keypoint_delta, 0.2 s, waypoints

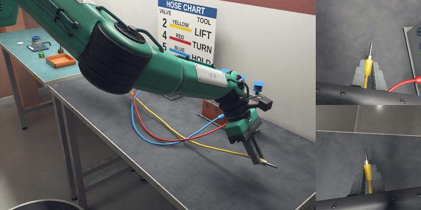R 265 496 636, 43 84 -33, -60 0 -80, 13. L -149 497 1173, -19 86 47, 93 0 37, 13. Base. Camera 581, 0 47 88, 100 0 0

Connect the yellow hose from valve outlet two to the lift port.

R498493500494500495512500515 L500493501491500496515500507 B500500500
